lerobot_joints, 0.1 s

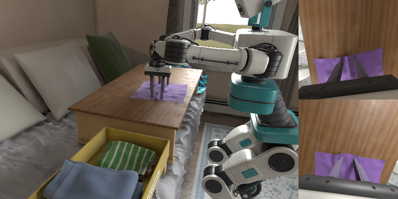R joints 99 32 -103 85 -82 83 -46, 522 -171 770, 0 0 -100, -99 -12 0, 40. L joints 96 22 -99 87 96 -84 161, 490 76 770, 0 0 -100, 99 11 0, 41. Torso joints 203. Base. Camera 193 1060 1184, 30 -87 -39, -94 -33 2
{"right_j1.pos": 98.8, "right_j2.pos": 32.1, "right_j3.pos": -103.0, "right_j4.pos": 84.5, "right_j5.pos": -81.7, "right_j6.pos": 82.9, "right_j7.pos": -45.9, "right_grip.pos": 32, "left_j1.pos": 96.4, "left_j2.pos": 21.7, "left_j3.pos": -98.5, "left_j4.pos": 87.2, "left_j5.pos": 96.2, "left_j6.pos": -84.1, "left_j7.pos": 161.0, "left_grip.pos": 32, "t1.pos": 202.6, "forward.pos": 0.0, "left.pos": 0.0, "turn_left.pos": 0.0}

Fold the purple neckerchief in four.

{"right_j1.pos": 98.9, "right_j2.pos": 32.1, "right_j3.pos": -103.0, "right_j4.pos": 84.6, "right_j5.pos": -81.7, "right_j6.pos": 82.9, "right_j7.pos": -45.8, "right_grip.pos": 32, "left_j1.pos": 96.4, "left_j2.pos": 21.8, "left_j3.pos": -98.5, "left_j4.pos": 87.2, "left_j5.pos": 96.2, "left_j6.pos": -84.1, "left_j7.pos": 161.5, "left_grip.pos": 29, "t1.pos": 202.6, "forward.pos": 0.0, "left.pos": -0.1, "turn_left.pos": 0.0}
